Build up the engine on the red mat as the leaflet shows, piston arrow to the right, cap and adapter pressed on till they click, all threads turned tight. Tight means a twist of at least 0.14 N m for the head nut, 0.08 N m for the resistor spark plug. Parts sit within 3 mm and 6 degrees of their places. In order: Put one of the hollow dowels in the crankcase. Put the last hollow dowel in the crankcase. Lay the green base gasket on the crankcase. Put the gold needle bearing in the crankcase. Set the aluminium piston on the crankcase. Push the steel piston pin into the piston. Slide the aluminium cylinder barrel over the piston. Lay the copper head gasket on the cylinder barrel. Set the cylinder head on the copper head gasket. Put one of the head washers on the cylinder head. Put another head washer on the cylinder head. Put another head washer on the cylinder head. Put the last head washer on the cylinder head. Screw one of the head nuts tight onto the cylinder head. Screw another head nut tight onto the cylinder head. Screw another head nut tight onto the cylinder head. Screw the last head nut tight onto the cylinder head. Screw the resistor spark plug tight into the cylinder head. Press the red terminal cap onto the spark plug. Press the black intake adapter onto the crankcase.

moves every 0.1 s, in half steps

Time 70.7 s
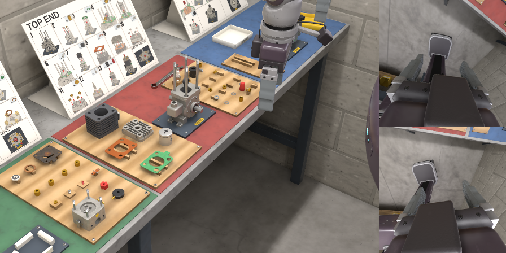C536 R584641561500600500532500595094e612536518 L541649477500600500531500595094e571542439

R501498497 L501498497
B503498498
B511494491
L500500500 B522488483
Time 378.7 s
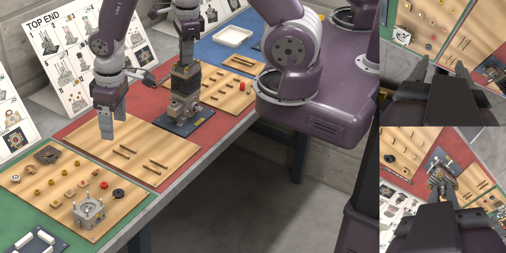C536 R498680567501600500525500403020e543570560 L455688499500600500526500596068e488569490

hold
hold
R504498500500502500510
R504498500500502500506
hold
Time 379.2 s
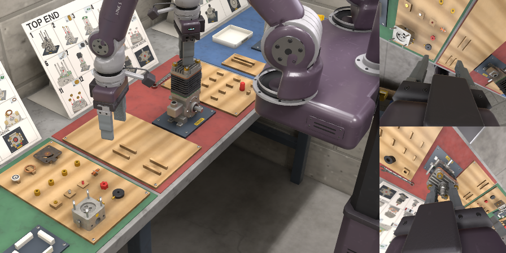C536 R498680567501600500525500403026e543570559 L455688499499600500526500596068e488569490

hold
R503490501
R503476501
R504456502
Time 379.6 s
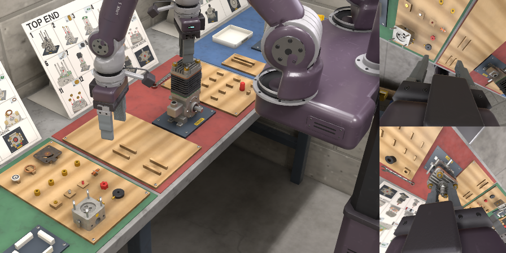C536 R498678567501600500524500403026e544568559 L455688499500600500526500596068e488569490

R507440503500498500500
R516444511500486500500
R537470526500466500500
R558504544500440500500
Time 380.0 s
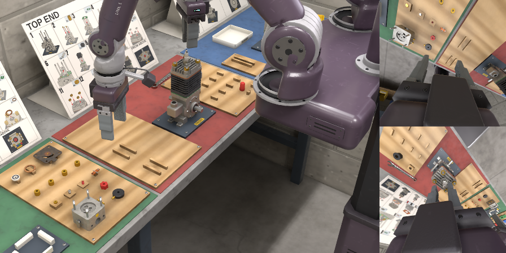C536 R502668570500600500536500407026e550561560 L455688499500600500526500596068e488569490

R573536558500416500500
R580560566500400500500
R581578563502394499500
R580588561502394499500
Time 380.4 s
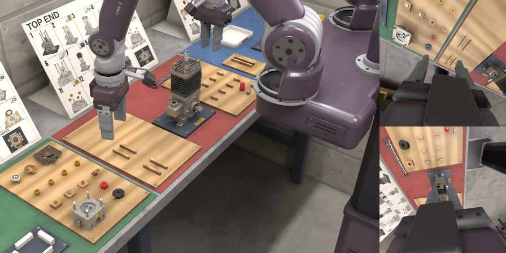C536 R518680583500600499588500452026e553564569 L455688499500600500526500596068e488569490

R579590559502394499500
R579590559500392500500
R579590559500392500500
R574586555503400501500
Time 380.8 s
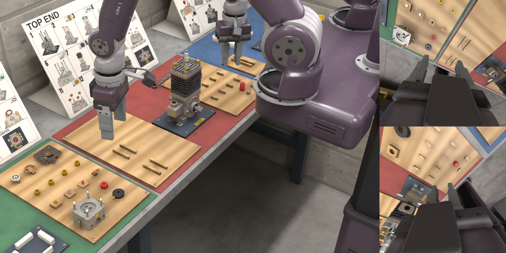C536 R534700596501600498595500530026e553576584 L455688499499600500526500596068e488569490

R563578548503414501500
R544564534503440501500
R524550516503470501500
R509532504
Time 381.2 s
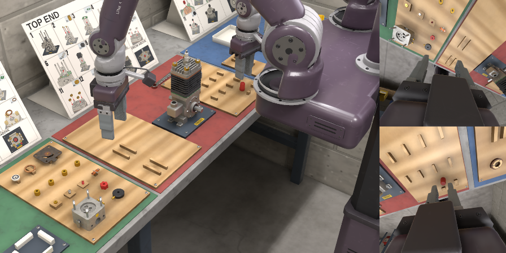C536 R543714603500600499572500569026e554588594 L455688499499600500526500596068e488569490

hold
hold
hold
hold
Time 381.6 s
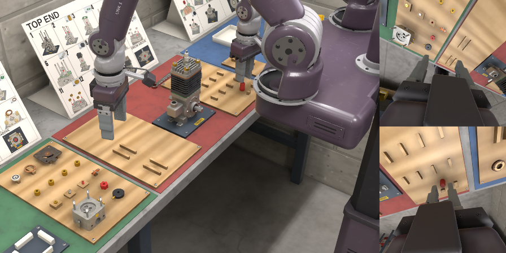C536 R544716603500600500572500570026e554590594 L455688499499600500526500596068e488569490

R500510500
R500522500
R502534499
R502536499
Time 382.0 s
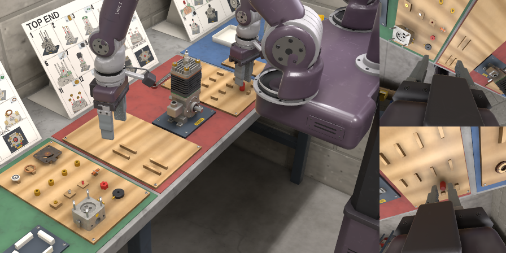C536 R543721603500600500572500569026e553594595 L455688499499600500526500596068e488569490

R503526501
R503512501
R502504499
hold
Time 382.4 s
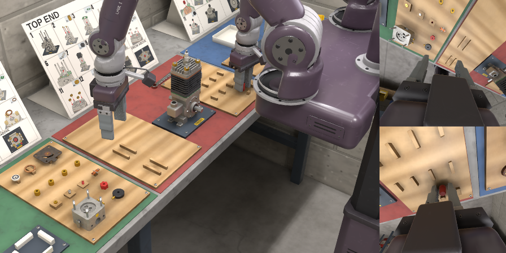C536 R544725604500600500572500569026e552598595 L455688499499600500526500596068e488569490

hold
R502498499500500500482
hold
hold
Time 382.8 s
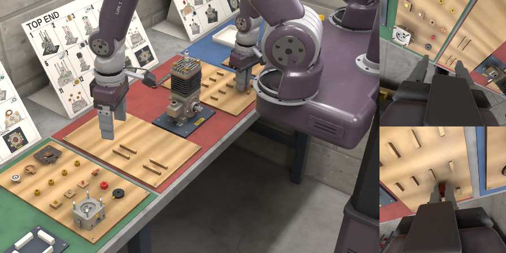C536 R543725604500600500572500569014e552598595 L455688499499600500526500596068e488569490

hold
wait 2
R502482499
R501462497
R492434491
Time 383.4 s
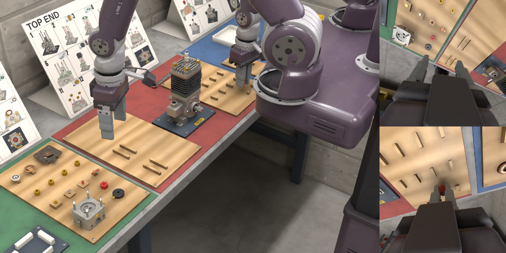C536 R543719603500600500572500569014e553594595 L455688499499600500526500596068e488569490

R480412482
R456404464
R436408446
R423412437
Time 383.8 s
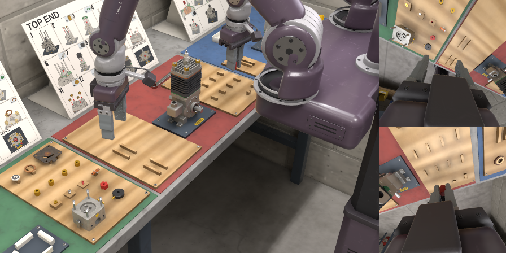C536 R532699595500600501572499569014e552577584 L455688499499600500526500596068e488569490

R420414434
R420414434
R420414434
R420414434
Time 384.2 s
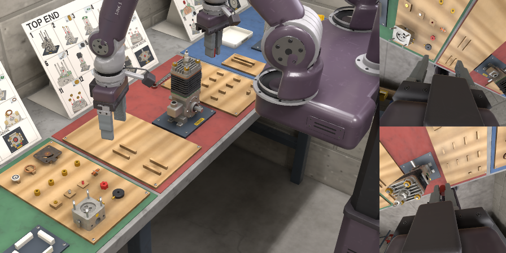C536 R515681581500600501572499569014e551566569 L455688499499600500526500596068e488569490

R422414435
R429422443
R439436451
R457464465
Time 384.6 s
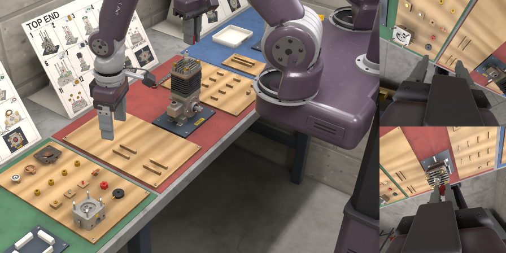C536 R500666569501600501572499569014e550560560 L455688499499600500526500596068e488569490

R476492480
R492512491
R501518497
R503512501
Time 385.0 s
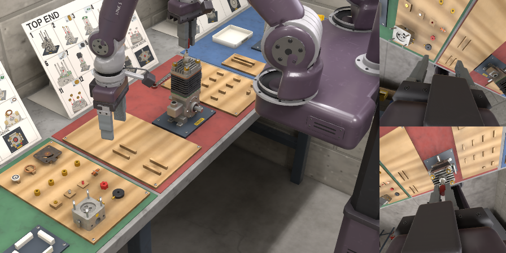C536 R498668567501600500572500569014e548562559 L455688499499600500526500596068e488569490

hold
hold
hold
R504506500
R504514500
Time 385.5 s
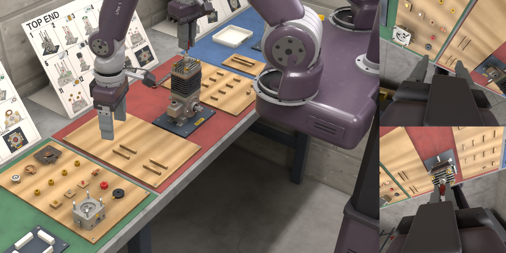C536 R498670567501600500572500569014e547563559 L455688499499600500526500596068e488569490

R504520500
R503522501
R503522501
R503518501
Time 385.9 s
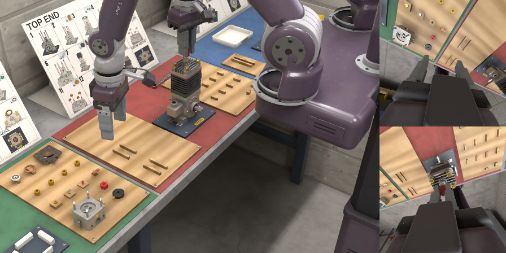C536 R498675567501600500572500569014e545566559 L455688499500600500526500596068e488569490

R503514501
R503512501
R504512500
hold
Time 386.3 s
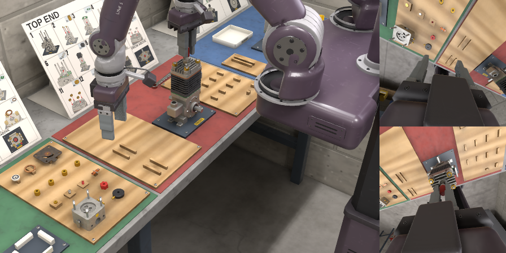C536 R498675567500600500572500569014e545566559 L455688499499600500526500596068e488570490

R504508500
R504504500
R504498500
R504494500
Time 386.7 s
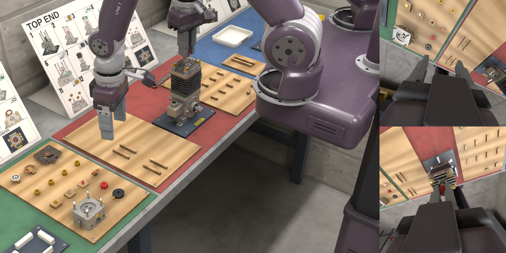C536 R498675567500600500572500569014e545566559 L455688499500600500526500596068e488570490

R504492500
hold
hold
R502496499
R502500499500500500513
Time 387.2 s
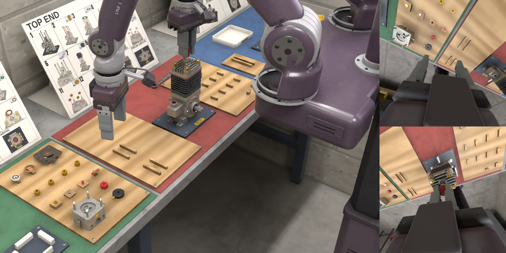C536 R498675567501600500572500569014e545566559 L455688499500600500526500596068e488569490

hold
hold
R503500501
hold
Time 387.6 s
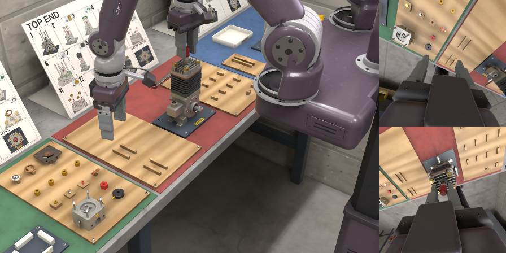C536 R498675567500600500572500569027e545566559 L455688499500600500526500596068e488569490

hold
R504496500
R504482500
R504468502
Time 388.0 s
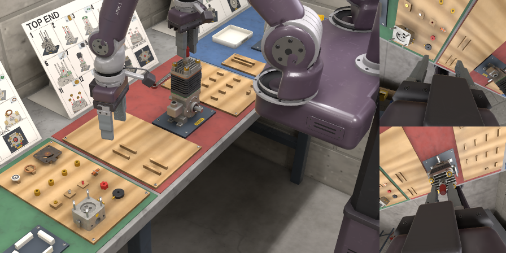C536 R498674567500600500572500569027e546565559 L455688499500600500526500596068e488569490

R504454507
R507450515501500502516
R509466541502500503500
R513490570505500504500
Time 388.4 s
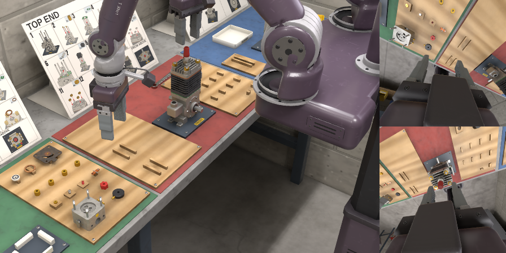C536 R499665572499600501572500569043e550560560 L455688499500600500526500596068e488569490

R516514598506500506500
R518532613510500508500
R518560609511500510500
R516584594511500510500
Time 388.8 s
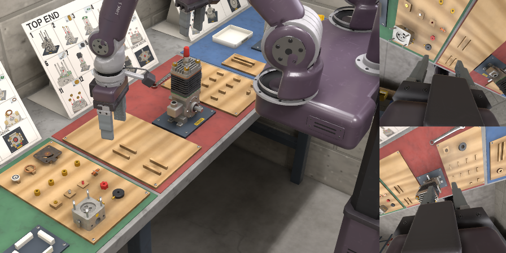C536 R502672594493600506572501570043e550564571 L455688499499600500526500596068e488569490

R515596585511500510500
R513602579512500509500
R512604577512500509500
R514602576511500510500
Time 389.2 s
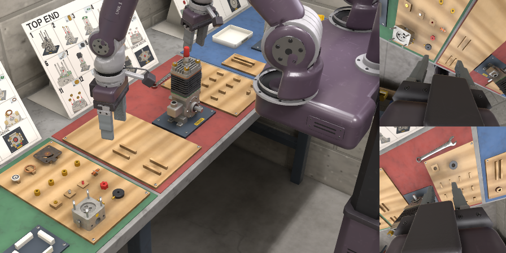C536 R504694611488598513572500570043e546580583 L455688499499600500526500596068e488569490

R513596570511500510500
R511586556510500508500
R508564532506500506500
R505542511
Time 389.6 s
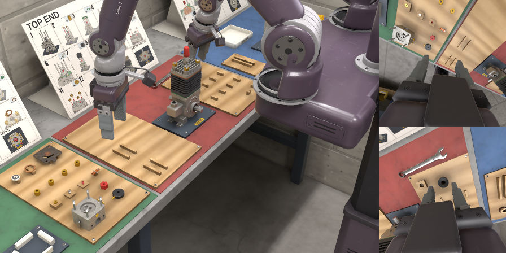C536 R506712623483597517572500570043e545596592 L455688499499600500526500596068e488569490

R500520500
hold
R502500499501500502500
hold
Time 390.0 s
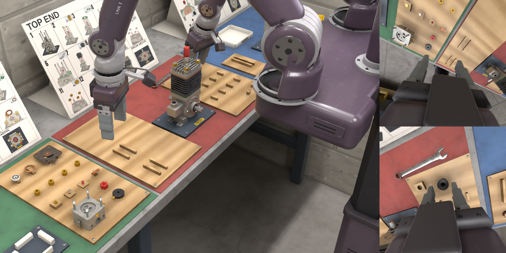C536 R506715623482597518572500570043e544599592 L455688499499600500526500596068e488569490

hold
R502506499
R502516499
R502526499
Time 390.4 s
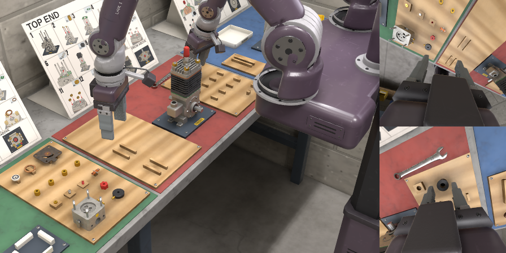C536 R506717623482597518572500570043e544601592 L455688499499600500526500596068e488569490

R503530501
R503522501
R502510499
hold
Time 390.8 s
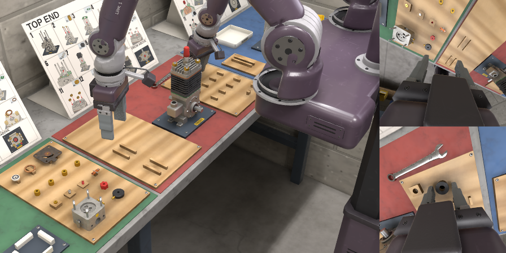C536 R506722623482597518572500570043e544605592 L455688499499600500526500596068e488569490

hold
hold
R503498501500500500474
hold
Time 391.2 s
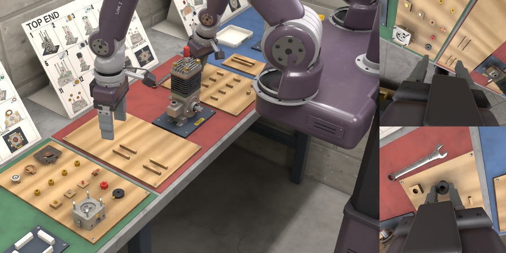C536 R506722624482597518572500570031e544605592 L455688499499600500526500596068e488569490

hold
hold
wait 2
R502482499
R504466495
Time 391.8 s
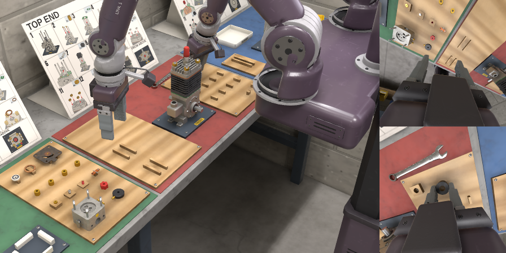C536 R506720624482597518572500570031e544604592 L455688499500600500526500596068e488569490

R511458484500506500500
R522456467500512500500
R539456438500522500500
R556460411499534498500
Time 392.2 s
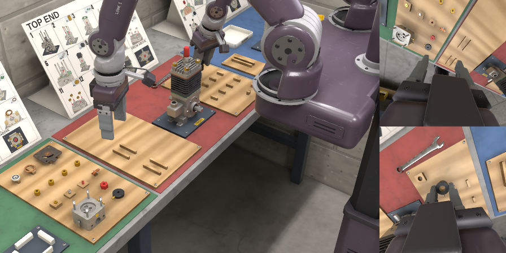C536 R511711614484596521580500560031e548595585 L455688499500600500526500596068e488569490

R566462398499540498500
R569460391499540498500
R564462387497542499500e547458419 Le500502500
R553464385497544499500e522454430 Le502502499
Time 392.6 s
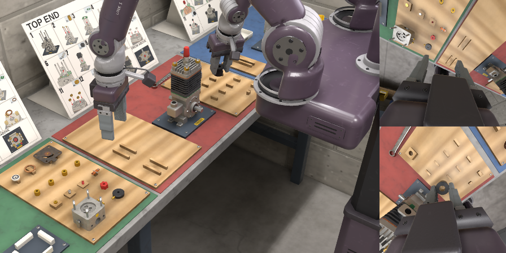C536 R525702591491596525594501533031e561587566 L455688499500600500526500596068e488570490

R524470379496546498500e490458434 Le503502498
R491476379498548497500e468474433 Le503502498
R458484383499548498500e457498437
R435490387497544499500e449514440
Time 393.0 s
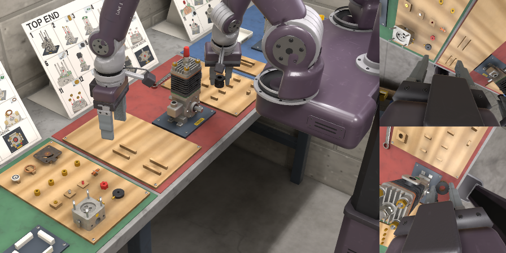C536 R520697566501596527600500498031e558582551 L455688499500600500526500596068e489570490

R426494391496542500500e467512469 Le494496501
R424494396496540500500e450534446
R425494410498538501500e442534456
R427496432498536501500e444534466
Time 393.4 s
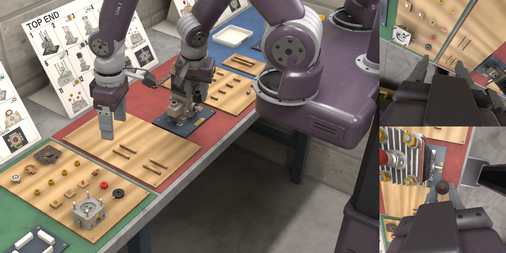C536 R504696546509596525595500470031e547588540 L455688499499600500526500596068e488570490

R426494475498536501500e443532491
R428494516498534501500e437526513 Le500500500
R442498543499528503500e446516526 Le502502499
R462502549499524503500e462512530 Le503502498
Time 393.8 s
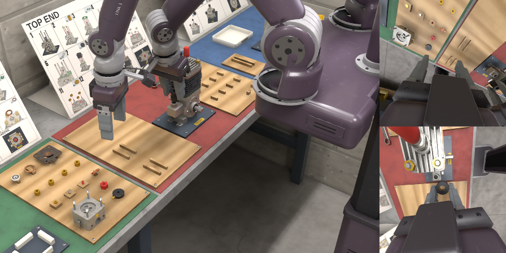C536 R490695549514596522586499448031e534593541 L455688499499600500526500596068e489570490

R487510543499518503500e476510526 Le503502498
R506520532501512502500
R511526517501506502500
R505522504
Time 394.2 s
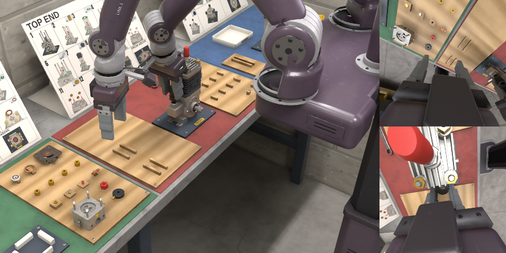C536 R489700555515597521581500442031e531596545 L455688499499600500526500596068e489570489

R500512500
R503504501500500500500
hold
hold
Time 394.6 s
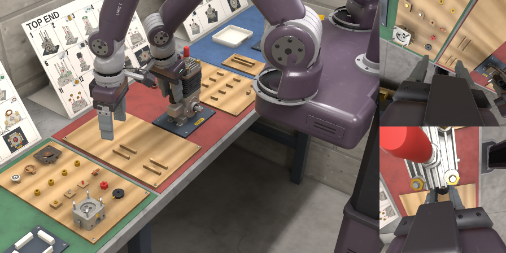C536 R489701555515597521581500442031e531598545 L455688499500600500526500596068e489570489

hold
hold
R502504499
R500510500
R503514501
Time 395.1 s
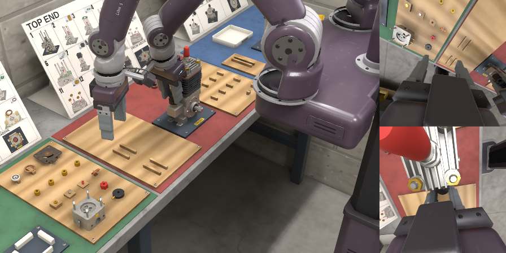C536 R489703555515597521581500442031e531599545 L455688499500600500526500596068e489570489

R504514502
R504514502
R504516502
R504518502
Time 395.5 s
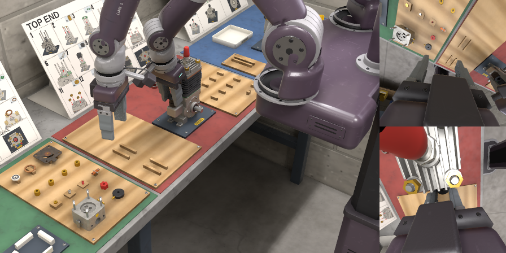C536 R489705555515596521581500442031e530601545 L455688499499600500526500596068e489570489

R504520502
R504518502
hold
R503508501
R503504501
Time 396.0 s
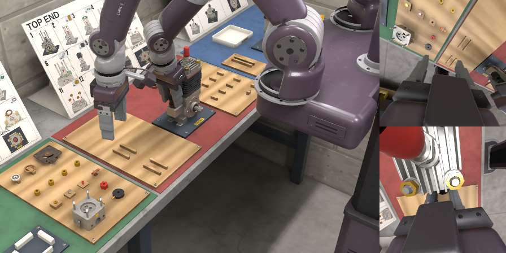C536 R489706555515596521581500442031e530602545 L455688499499600500526500596068e489570490

R503498501
R502494499
hold
hold
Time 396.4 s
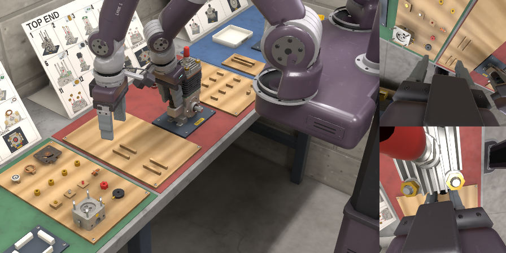C536 R489706555516597521581500442031e530601545 L455688499500600500526500596068e489570489

R502496499
R503500501500500500513
hold
hold
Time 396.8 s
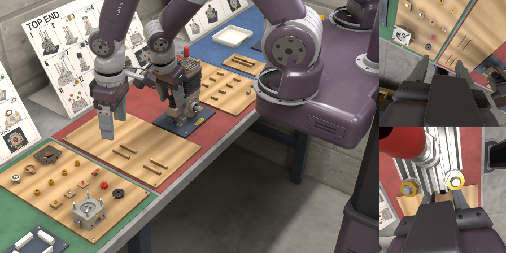C536 R489706555516597521581500442044e530601545 L455688499499600500526500596068e489570489

hold
hold
R504498500
R503496498
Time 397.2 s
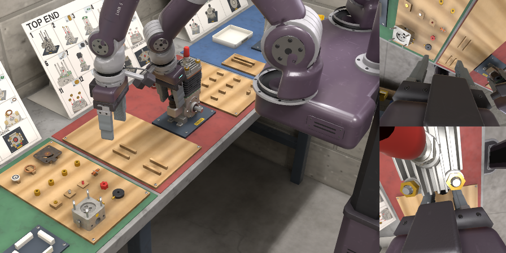C536 R489706555516597521581500442044e530601545 L455688499500600500526500596068e489570489

R500482496
R499464491
R511454479
R525448464498500501500
